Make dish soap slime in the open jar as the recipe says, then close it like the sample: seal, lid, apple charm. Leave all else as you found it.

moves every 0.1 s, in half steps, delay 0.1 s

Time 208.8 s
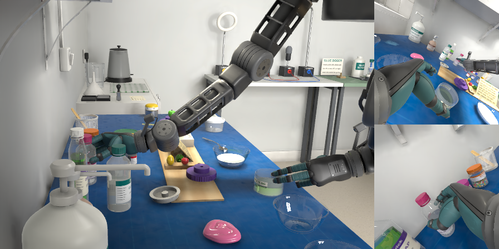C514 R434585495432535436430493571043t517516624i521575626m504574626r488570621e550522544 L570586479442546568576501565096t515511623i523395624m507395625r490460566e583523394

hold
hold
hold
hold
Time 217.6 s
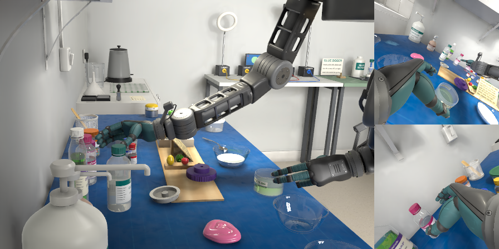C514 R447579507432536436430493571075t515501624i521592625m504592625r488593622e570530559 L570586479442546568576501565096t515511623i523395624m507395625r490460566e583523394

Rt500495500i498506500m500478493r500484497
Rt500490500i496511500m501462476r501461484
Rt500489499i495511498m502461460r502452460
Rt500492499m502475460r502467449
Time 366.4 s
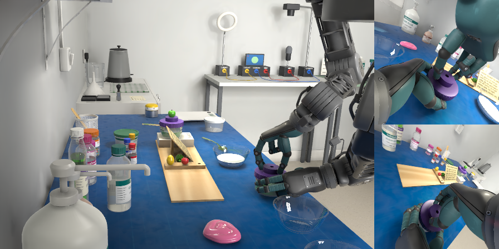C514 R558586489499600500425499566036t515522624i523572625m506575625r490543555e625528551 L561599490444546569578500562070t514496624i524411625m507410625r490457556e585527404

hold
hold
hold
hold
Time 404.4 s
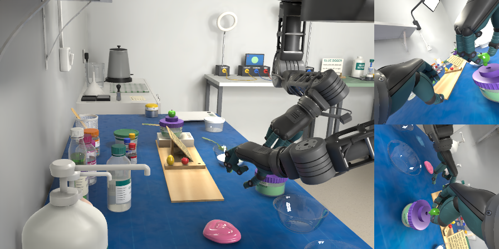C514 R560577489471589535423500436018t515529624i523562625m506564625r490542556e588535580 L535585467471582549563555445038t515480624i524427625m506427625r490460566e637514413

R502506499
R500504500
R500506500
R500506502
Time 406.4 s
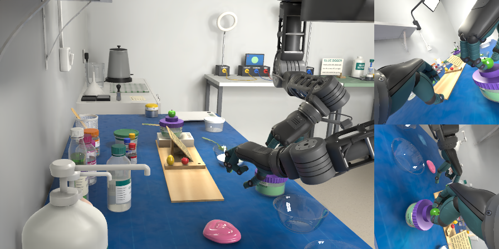C514 R560581489471589535423500436019t514529624i523562625m506564625r490543556e589535580 L535585467471582549563555445038t515480624i524427625m506427625r490460566e637514413

Rt500497500i500503500m500503500r500499500
Rt500495500i500505500m500505500
Rt500493500i500509500m500508500r500499504
Rt501495500m500506500r500499505
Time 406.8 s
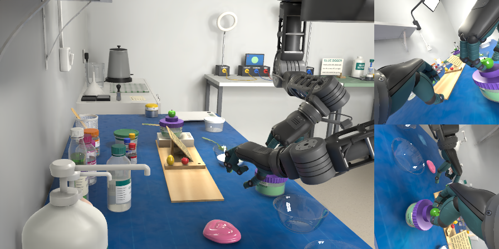C514 R560581489471589535423500436027t514525624i523566625m506568625r490542556e589535580 L535585467471582549563555445038t515480624i524427625m506427625r490460566e637514413

Rr500499508
hold
Rr500500504
R500498500r500500502
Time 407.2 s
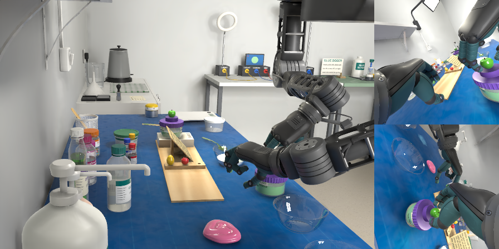C514 R560581489471589535423500436036t515521624i524572625m506573625r490541564e589535580 L535585467471582549563555445038t515480624i524427625m506427625r490460566e637514413

R500492500
R502484499
R503472497
R503464495
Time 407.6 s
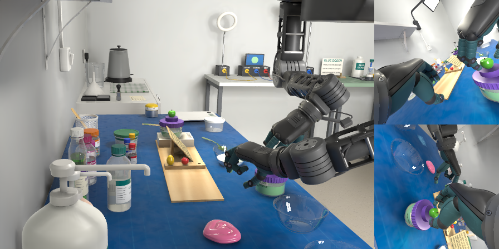C514 R560579488471589535423500436037t515521624i524572625m506573625r490540566e589535579 L535585467471582549563555445038t515480624i524427625m506427625r490460566e637514413

R503472497
hold
R500498502
hold
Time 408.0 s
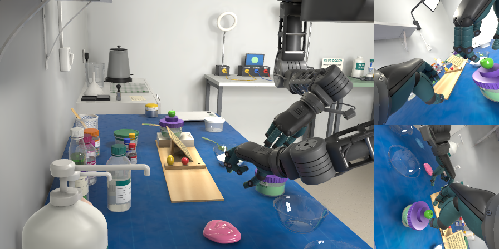C514 R561574488471589535423500436037t515521624i524572625m506573625r490540566e589535579 L535585467471582549563555445038t515480624i524427625m506427625r490460566e637514413

Rt500504500i500497500m500496500
R498500500497500497500m500495500
R498498501493498494500t500504500i500496500
R497496503490498491500t500503500i500496500m500495500
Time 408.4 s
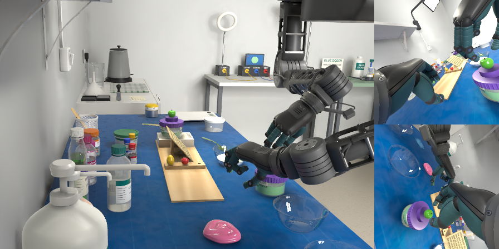C514 R561574488472590533423500436030t515524624i524570625m506569625r490540566e589535580 L536585467471582549563555445038t515480624i524427625m506427625r490460566e637514413

R497494505486500489500t500503500m500495500
R497494505483500484500t500503500i500496500m500495500
R495494505480500481500t500503500i500497500m500495500
R492494506478498480500t500503500i500496500m500495500
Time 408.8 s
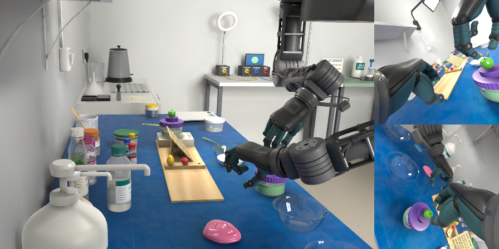C514 R560573488481595523424500435022t515527624i524565625m506563625r490540566e589535586 L536585467471582549563555445038t515480624i524427625m506427625r490460566e637514413

R492494506477498482500t500504500i500496500m500495500
R494494507479500483500t500499500i500496500m500495500
R497494505481500485500i500496500
R497496503486500489500i500496500
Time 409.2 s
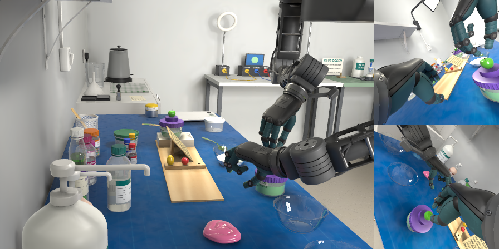C514 R559572489493599508424500435014t515529624i524560625m506557625r490540566e588534594 L535585467471582549563555445038t515480624i524427625m506427625r490460566e637514413

R497500503490500491500i500496500
R498508501493500494500t500505499i500500499m500498499e491498514
R498516501495500495500t500504500i500498500m501500500
Rt500505500
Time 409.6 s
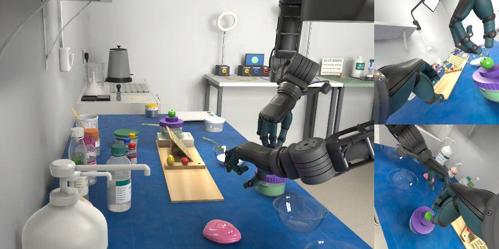C514 R559573489499600501424500435011t515530624i524557625m506555625r490540566e587533597 L535585467471582549563555445038t515480624i524427625m506427625r490460566e637514413

R500504500500500500500t500503501m500501501
Rt500504500
Rt500505500
R500502500t500504499i500498500m500498499
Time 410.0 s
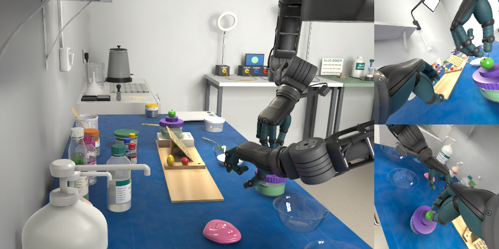C514 R559574489500600500424500435006t515535624i524555625m506556626r490540566e587533597 L536585467471582549563555445038t515480624i524427625m506427625r490460566e637514413

R500508500t500501500i500499500m500499499
R500516502t500501500i500501500m500501500
R498518501m500501500
R498516501
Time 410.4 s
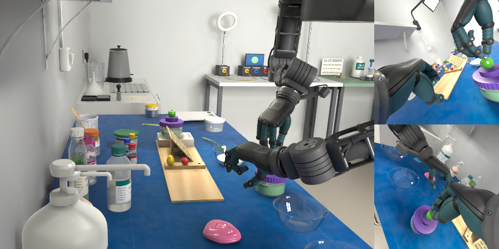C514 R559576490500600500424500434003t515537624i524555625m506556625r490540566e587533597 L536585467471582549563555445038t515480624i524427625m506427625r490460566e637514413

R500514500
R500516500
R502520500m500501501
R501524502t500504499i500499500
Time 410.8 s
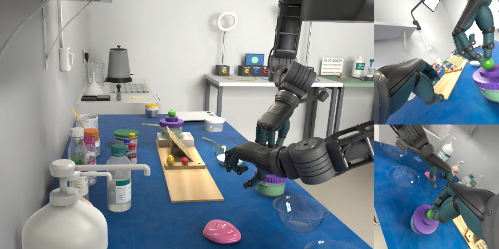C514 R558577489499600500424499435004t515536624i524556625m506554624r490540566e587533597 L535585467471582549563555445038t515480624i524427625m506427625r490460566e637514413

R503526503t501508498i499497499m500500501r500500499
Rr500500497
R503526503
R503528503r500500497
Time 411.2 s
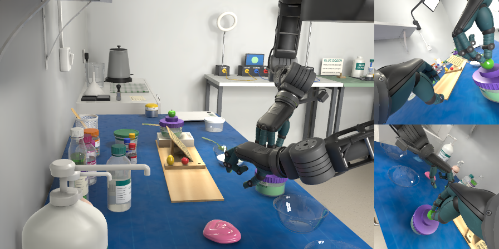C514 R558578489499600500424499435003t515536624i523553624m506554623r490541564e587533597 L535585467471582549563555445038t515480624i524427625m506427625r490460566e637514413

hold
Rr500501498
hold
hold
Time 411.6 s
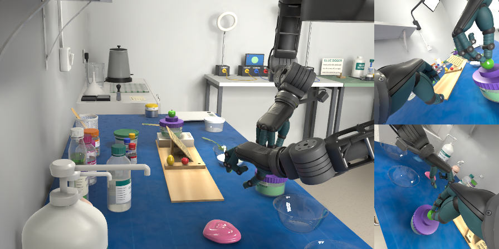C514 R558578489499600500424499435002t514536624i523553624m506553623r490541561e587533597 L535585467471582549563555445038t515480624i524427625m506427625r490460566e637514413

R502498500t501506498i501502500m500503501
R501494502t501492501i502515502m501515503r500499502
R497480503498502501500t500474501i502524502m500525502r500499504
R490464506496504501500t500466501i500527501m500527501r500499505
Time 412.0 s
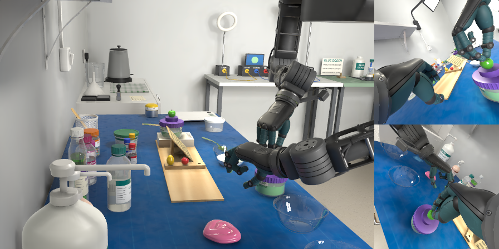C514 R559577489500600501424500435013t515534624i524562626m506563626r490541562e588533597 L536585467471582549563555445038t515480624i524427625m506427625r490460566e637514412

R482458508492510500500i499523499m500522499
R471466510488516499500
R464478514484520500500
R457486519481524502500
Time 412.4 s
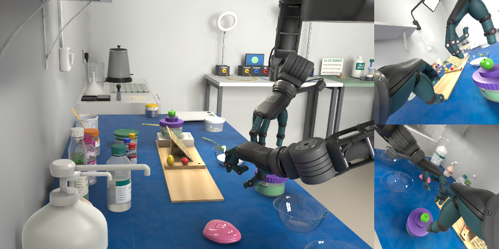C514 R555570491500600495420497440067t515505625i524588625m506588625r490540566e588533599 L536585467471582549563555445038t515480624i524427625m506427625r490460566e637514412

R458490523479528501500
R462490524477530501500
R469490528475532500500e522488530
R475490529475532500500
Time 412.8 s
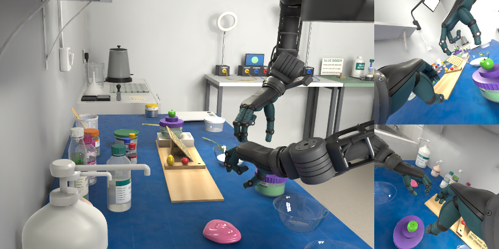C514 R545567495496598478409487461070t515504625i524590625m506589625r490540566e593530606 L535585467471582549563555445038t515480624i524427625m506427625r490460566e637514412

R484490531475532500500
R495490532475532502500
R502490533475532502500
R511490533475532500500
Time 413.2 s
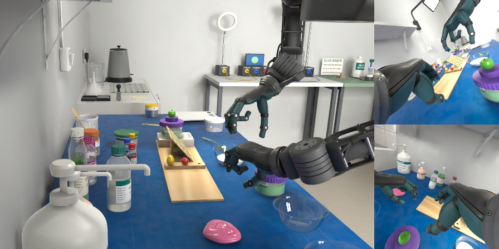C514 R542564501488592463403482486070t515504625i524590625m506589625r490540566e602527611 L535585467471582549563555445038t515480624i524427625m506427625r490460566e637514413

R519490535477532501500
R526490537477530501500
R531492534477528501500e550470524
R534492532479526501500e544470521
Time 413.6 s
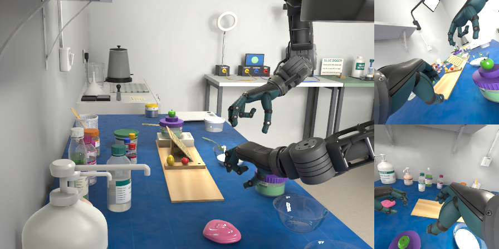C514 R546562508479584451402482511070t515504625i524590625m506590625r490540566e614521616 L536585467471582549563555445038t515480624i524427625m506427625r490460566e637514413

R531494528484524500500e539474517
R529494525486520499500
R524496520488516499500
R517498514492512500500
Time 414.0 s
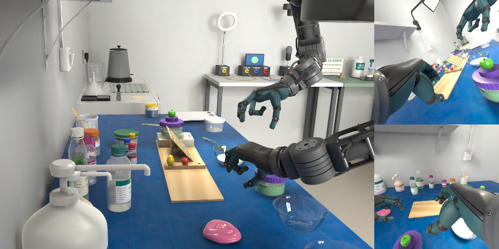C514 R552560514470578445406484528070t515504625i524590625m506590625r490540566e621516620 L536585467471582549563555445038t515480624i524427625m506427625r490460566e637514413

R511500507496506501500
hold
R500500500
hold
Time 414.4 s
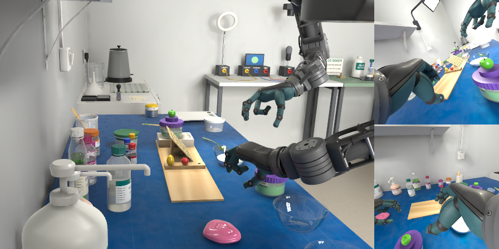C514 R554560515467576444407484533070t515504625i524590625m506590625r490540566e622515620 L535585467471582549563555445038t515480624i524427625m506427625r490460566e637514413

hold
hold
hold
hold
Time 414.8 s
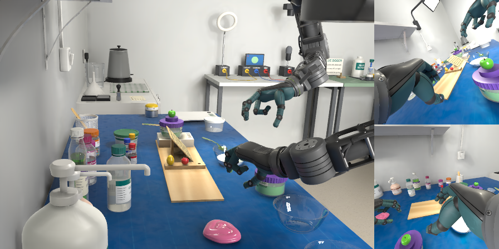C514 R554560516468576444407484533070t515504625i524590625m506590625r490540566e622515620 L535585467471582549563555445038t515480624i524427625m506427625r490460566e637514413

hold
hold
hold
hold
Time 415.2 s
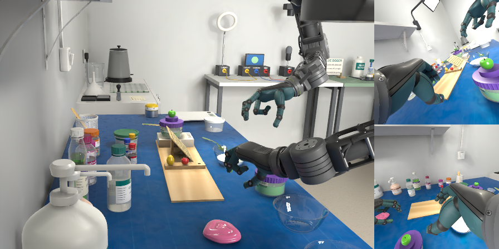C514 R554560515468576444407484533070t515504625i524590625m506590625r490540566e622515620 L535585467471582549563555445038t515480624i524427625m506427625r490460566e637514413

hold
hold
hold
hold
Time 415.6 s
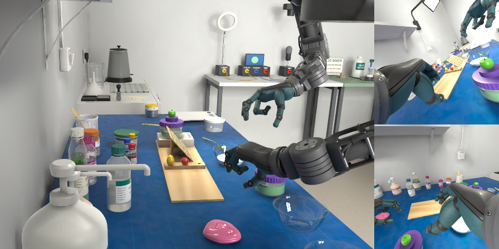C514 R554560515468576444407484533070t515504625i524590625m506590625r490540566e622515620 L535585467471582549563555445038t515480624i524427625m506427625r490460566e637514413

hold
hold
hold
hold
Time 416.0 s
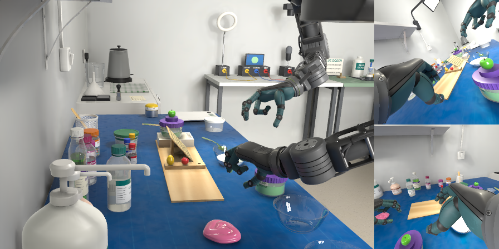C514 R554560515468576444407484533070t515504625i524590625m506590625r490540566e622515620 L535585467471582549563555445038t515480624i524427625m506427625r490460566e637514413

done
